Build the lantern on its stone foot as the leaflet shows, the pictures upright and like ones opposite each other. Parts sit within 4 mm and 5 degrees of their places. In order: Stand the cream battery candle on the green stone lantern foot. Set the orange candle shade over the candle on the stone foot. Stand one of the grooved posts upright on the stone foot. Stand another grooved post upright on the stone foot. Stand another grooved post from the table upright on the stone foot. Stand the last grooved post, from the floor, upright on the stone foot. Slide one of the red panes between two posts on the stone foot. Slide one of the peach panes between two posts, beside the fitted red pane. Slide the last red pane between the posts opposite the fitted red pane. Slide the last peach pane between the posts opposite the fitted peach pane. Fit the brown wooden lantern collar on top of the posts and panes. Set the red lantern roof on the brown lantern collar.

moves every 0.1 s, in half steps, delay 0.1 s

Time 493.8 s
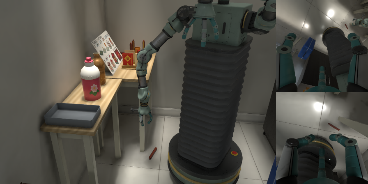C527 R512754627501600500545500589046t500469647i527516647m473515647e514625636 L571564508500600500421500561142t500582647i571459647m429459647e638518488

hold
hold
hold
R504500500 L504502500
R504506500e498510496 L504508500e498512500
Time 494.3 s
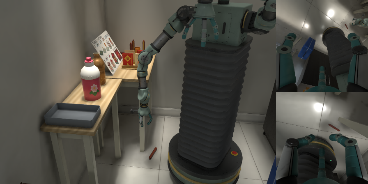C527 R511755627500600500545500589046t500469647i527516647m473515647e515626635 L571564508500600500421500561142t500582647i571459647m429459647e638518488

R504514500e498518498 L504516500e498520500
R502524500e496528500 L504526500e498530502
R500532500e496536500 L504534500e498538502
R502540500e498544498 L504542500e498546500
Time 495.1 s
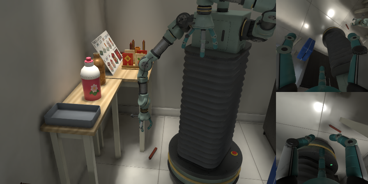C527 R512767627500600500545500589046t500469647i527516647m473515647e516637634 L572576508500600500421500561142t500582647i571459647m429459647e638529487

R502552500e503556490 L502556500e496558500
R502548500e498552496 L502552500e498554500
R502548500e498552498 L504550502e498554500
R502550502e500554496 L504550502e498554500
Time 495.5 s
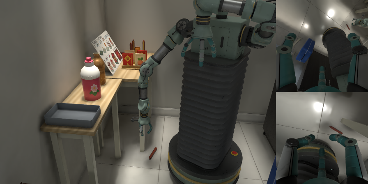C527 R512777627500600500545500589046t500469647i527516647m473515647e517647632 L571586508500600500421500561142t500582647i571459647m429459647e638538487

R502550502e502554494 L504552502e498556500
R504550500e500552494 L504550500e498554500
R502550500e500554496 L504552500e498556500
R502548500e498552498 L504550500e498556500
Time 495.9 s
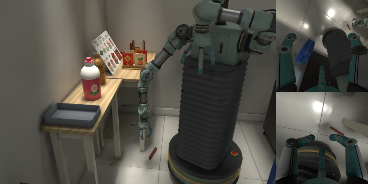C527 R512786627500600500545500589046t500469647i527516647m473515647e517656632 L571595508500600500421500561142t500582647i571459647m429459647e638547487

R502548500e498552500 L504550500e498554500
R502546502e496550502 L502548500e498554500
R502550500e500554496 L502552500e498556500
R502550500e500554496 L502552500e498556500
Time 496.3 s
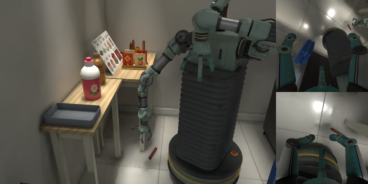C527 R512795627500600500545500589046t500469647i527516647m473515647e517666632 L571605508500600500421500561142t500582647i571459647m429459647e638558487

R502550500e500554496 L504552500e498556500
R502548500e498552498 L504550500e498554500
R502548500e498552500 L504550500e498554500
R502552500e500556494 L502552502e498556500
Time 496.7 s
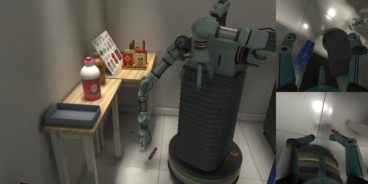C527 R512804627500600500545500589046t500469647i527516647m473515647e517675632 L572614508500600500421500561142t500582647i571459647m429459647e638567487

R502552500e500556498 L502552502e498556500
R502554500e502558494 L502556500e498558500
R502550500e498554498 L504554500e498556500
R502552502e500556496 L504554500e498558500
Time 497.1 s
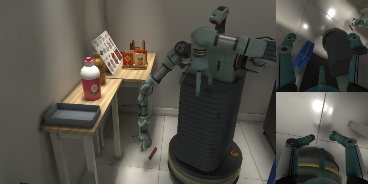C527 R512813627500600500545500589046t500469647i527516647m473515647e517682632 L571622508500600500421500561142t500582647i571459647m429459647e638574487

R502550500e498554500 L504552500e498556500
R502550502e500554500 L504552500e498558500
R502548500e498552502 L502550500e498554500
R502548500e498552500 L502550500e498554500
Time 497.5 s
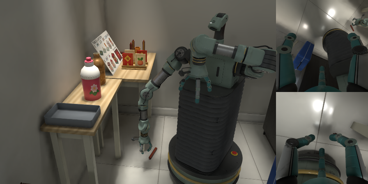C527 R512822627500600500545500589046t500469647i527516647m473515647e517691632 L572631508500600500421500561142t500582647i571459647m429459647e638583487

R502552500e500556494 L502554500e498556500
R502552500e498554498 L502552502e498558500
R502554500e500558496 L504556502e498560500
R502552500e498556500 L504554502e498558500
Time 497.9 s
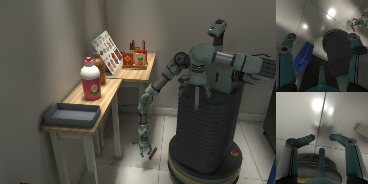C527 R512831627500600500545500589046t500469647i527516647m473515647e517700632 L571640508500600500421500561142t500582647i571459647m429459647e638592487

R502554500e500558496 L504556500e498558500
R502552500e500556498 L502554500e498558500
R502552500e500556498 L502554500e498558500
R500546500e496550504 L502548500e498554500
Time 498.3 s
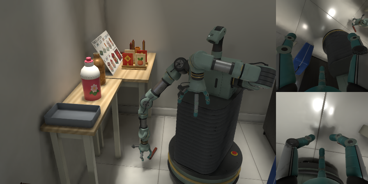C527 R512841627500600500545500589046t500469647i527516647m473515647e517712632 L572650508500600500421500561142t500582647i571459647m429459647e638603487

R502540500e491544512 L502542500e498550502
R500532500e487536515 L502534500e498542504
R502524500e491528510 L502524500e498532502
R500514502e496518504 L502516500
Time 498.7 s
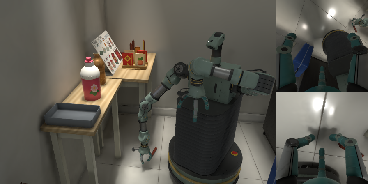C527 R512847627500600500545500589046t500469647i527516647m473515647e516718634 L572656508500600500421500561142t500582647i571459647m429459647e638609488

R502506500
R502500500
hold
hold
R509502517
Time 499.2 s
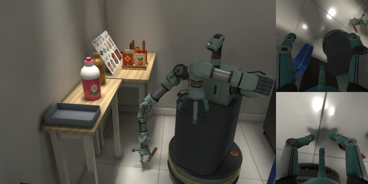C527 R512849627500600500545500589046t500469647i527516647m473515647e515720635 L571658508500600500421500561142t500582647i571459647m429459647e638612488

R518508533
R527512552
R533514560
R534516566
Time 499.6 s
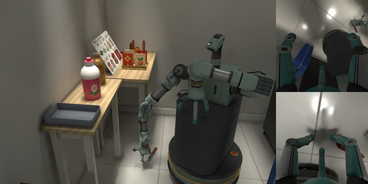C527 R514850631500600500545500589046t500469647i527516647m473515647e517721638 L571658508500600500421500561142t500582647i571459647m429459647e637612488

R534516568
R531516562
R527514556
R518508537
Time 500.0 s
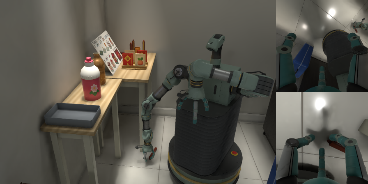C527 R519853641500600500545500589046t500469647i527516647m473515647e522724648 L571658508500600500421500561142t500582647i571459647m429459647e638612488

hold
hold
hold
hold
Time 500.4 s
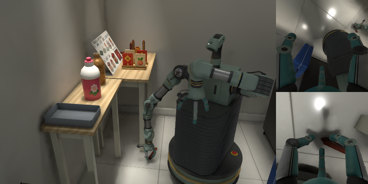C527 R522854646500600500545500589046t500469647i527516647m473515647e525725651 L571658508500600500421500561142t500582647i571459647m429459647e638612488

hold
hold
hold
hold
R500498498
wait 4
R504500502
R506504504500498500500
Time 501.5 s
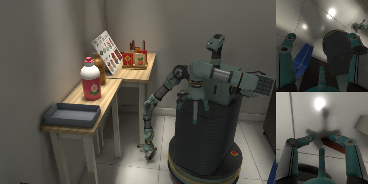C527 R521855646500600500545500589046t500469647i527516647m473515647e525726651 L571658508500600500421500561142t500582647i571459647m429459647e637612488

R508508504
R508508504
R508508504
R508508506
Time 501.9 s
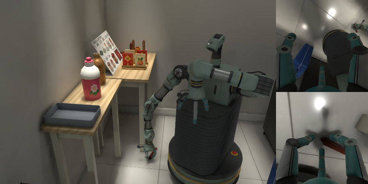C527 R522856646500600500545500589046t500469647i527516647m473515647e526727650 L571658508500600500421500561142t500582647i571459647m429459647e637612488

R508510506
R508510506
R506510508
R506510508
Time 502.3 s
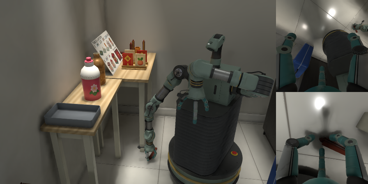C527 R523858647500600500545500589046t500469647i527516647m473515647e529729648 L571658508500600500421500561142t500582647i571459647m429459647e637612488

R506510508
R504508506
R502504504
hold
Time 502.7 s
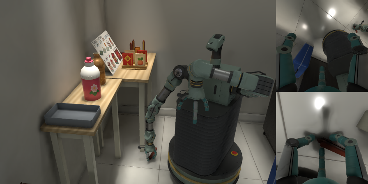C527 R524860649500600500545500589046t500469647i527516647m473515647e532731646 L571658508500600500421500561142t500582647i571459647m429459647e637612488

hold
hold
hold
Ri496498501m504498501
hold
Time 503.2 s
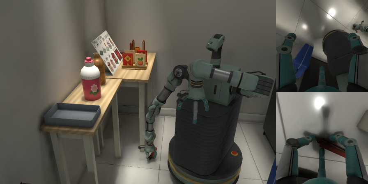C527 R524860649500600500545500589046t500469647i527516647m473515647e533732645 L571658508500600500421500561142t500582647i571459647m429459647e637612488

Ri496498501m504498501
Ri496498501m504498501
Ri496498501m504498501
Ri496497501m504498501
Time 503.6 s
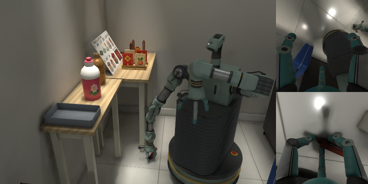C527 R524860649500600500545500589038t500469647i522513648m478512648e533732645 L571658508500600500421500561142t500582647i571459647m429459647e637612488

Ri496497501m504498501
Ri495497500m505497500
Ri495497500m506497500
R502498500i494497500m506497499
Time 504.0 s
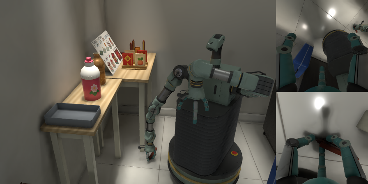C527 R524860649500600500545500589032t500469647i518511649m482510649e533732645 L571658508500600500421500561142t500582647i571459647m429459647e637612488

Ri494496499m507496498
Ri493496498m508496498
Ri494497498m507497498
Rm507498498
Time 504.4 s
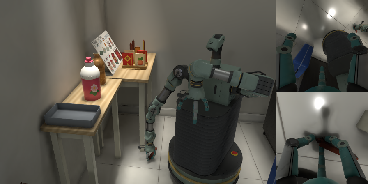C527 R524860649500600500545500589028t500469647i516509650m484508649e533732645 L572658508500600500421500561142t500582647i571459647m429459647e637612488

R498494492m507499498
R493484482
R486474467
R475466453i494499498
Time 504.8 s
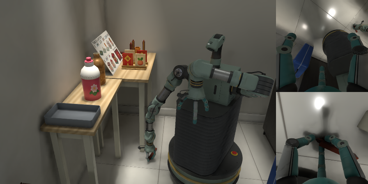C527 R524860648500600500545500589028t500469647i517508650m485507649e532731645 L571658508500600500421500561142t500582647i571459647m429459647e637612488

R470464436
R466462430
R466464428
R464464428
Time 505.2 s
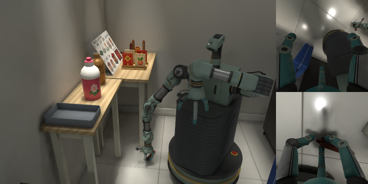C527 R519854638500600500545500589027t500469647i517508650m485507649e524726644 L571658508500600500421500561142t500582647i571459647m429459647e637612488

R468466432e459472444
R471468438e465474446
R478476455e474480457
R487484473e485488473
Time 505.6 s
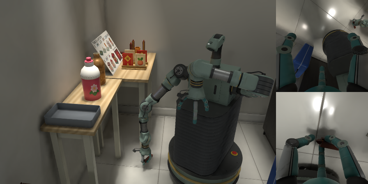C527 R513849627500600500545500589027t500469647i517508650m485507649e517721636 L571658508500600500421500561142t500582647i571459647m429459647e637612488

Re493496488
hold
R502496500
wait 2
R502492500 L504494500
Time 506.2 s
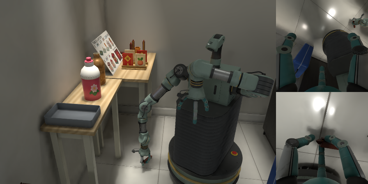C527 R512849624500600500545500589027t500469647i517508650m485507649e515720633 L571658508500600500421500561142t500582647i571459647m429459647e638612488

R502486500e500490496 L504488500e498492500
R502478500e500482496 L504480500e498482500
R500470500e502474494 L502472500e498474500
R502462500e502466496 L502464502e498466500
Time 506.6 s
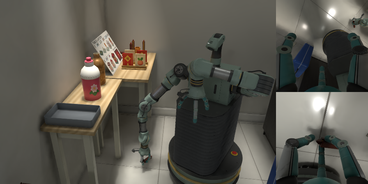C527 R512847624500600500545500589027t500469647i517508650m485507649e515718633 L572656508500600500421500561142t500582647i571459647m429459647e638611488

R502452500e500456498 L502454502e498458500
R502444500e498448500 L502446502e498450500
R502436502e494440506 L502438500e498444502
R502430500e491436512 L502432500e498440504
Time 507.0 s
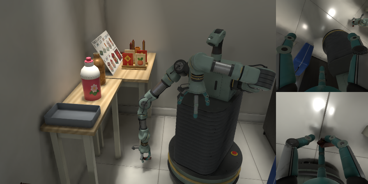C527 R512839624500600500545500589027t500469647i517508650m485507649e514712633 L571649508500600500421500561142t500582647i571459647m429459647e638604488

R502432500e492436508 L504434500e498440502
R502436500e496442502 L504440500e498444500
R502442502e500446496 L504444500e498448500
R502442500e500446496 L502444500e498448500
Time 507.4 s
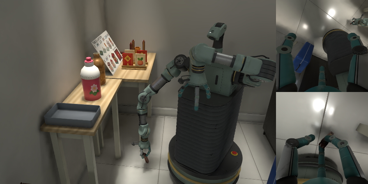C527 R512829624500600500545500589027t500469647i517508650m485507649e513701635 L572638508500600500421500561142t500582647i571459647m429459647e638594488

R502442500e500446498 L502444500e498448500
R502442500e500446496 L502444502e498448500
R502442502e500446498 L504444502e498446500
R502442500e502446496 L504444500e498448500
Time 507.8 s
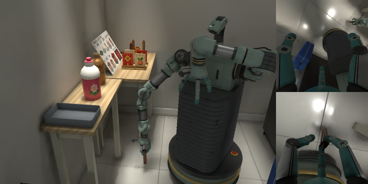C527 R512819624500600500545500589027t500469647i517508650m485507649e513690635 L571628508500600500421500561142t500582647i571459647m429459647e638583488

R502440500e500444498 L504442500e498446500
R502442500e500444496 L502444500e498448500
R502442500e500446496 L502444500e498448500
R502444500e502448494 L502446500e498448500
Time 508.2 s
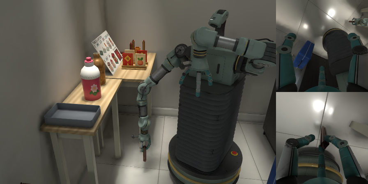C527 R512811624500600500545500589027t500469647i517508650m485507649e513683635 L572620508500600500421500561142t500582647i571459647m429459647e638576488

R502440500e500444498 L504442500e498446500
R502440500e500444496 L504444500e498446500
R502442502e500446496 L504444500e498448498
R502440502e498444498 L504442500e498446500
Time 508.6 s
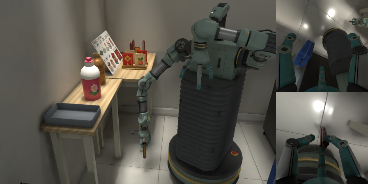C527 R512802624500600500545500589027t500469647i517508650m485507649e513674635 L572611508500600500421500561142t500582647i571459647m429459647e638567488

R502442500e500446498 L502444500e498448500
R502442500e500446498 L502444500e498448500
R502444500e502448494 L502446502e496450500
R504442500e500446496 L504444502e496448500
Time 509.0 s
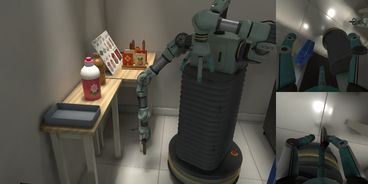C527 R512793624500600500545500589027t500469647i517508650m485507649e513665635 L571602508500600500421500561142t500582647i571459647m429459647e638558488

R502440500e498444498 L504442502e498446500
R502442500e500446496 L504444500e498448500
R502442500e500446496 L504444500e498448500
R502442500e500446496 L504444500e498448500
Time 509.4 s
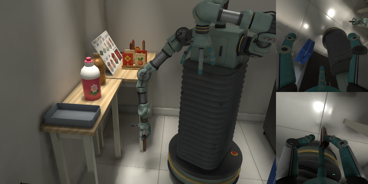C527 R512784624500600500545500589027t500469647i517508650m485507649e513656635 L571593508500600500421500561142t500582647i571459647m429459647e638549488

R502442500e500446496 L504444500e498448500
R502444502e500446496 L502444500e498448500
R502446500e502448494 L502446500e496450500
R504444500e500448496 L502446500e496450500
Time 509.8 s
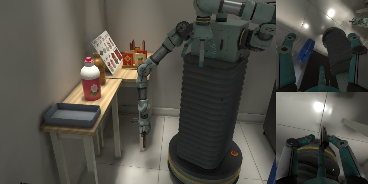C527 R512775624500600500545500589027t500469647i517508650m485507649e513648635 L571585508500600500421500561142t500582647i571459647m429459647e638540488

R502444500e500448496 L504446500e498450500
R502442502e498446498 L504444502e498448500
R502442502e500446496 L504446502e498448500
R502442502e500446496 L504444502e498446500
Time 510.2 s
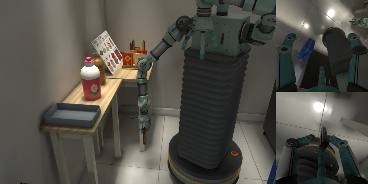C527 R512767624500600500545500589027t500469647i517508650m485507649e513639635 L571576508500600500421500561142t500582647i571459647m429459647e638532488

R504444500e502448492 L504446500e498448498
R504448500e507452486 L504450500e496452498
R504456500e509458482 L504458500e496458496
R502464500e507466484 L504468500e496468496
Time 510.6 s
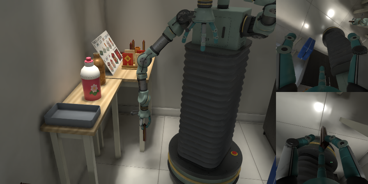C527 R512757625500600500545500589027t500469647i517508650m485507649e514629634 L571567508500600500421500561142t500582647i571459647m429459647e638521488

R502474498e505478490 L504476500e498478498
R502484500e500488494
Re498494498
hold
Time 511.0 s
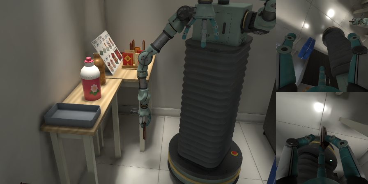C527 R512755624500600500545500589027t500469647i517508650m485507649e515626633 L572564508500600500421500561142t500582647i571459647m429459647e638518488

hold
hold
hold
R502476502
R502454502
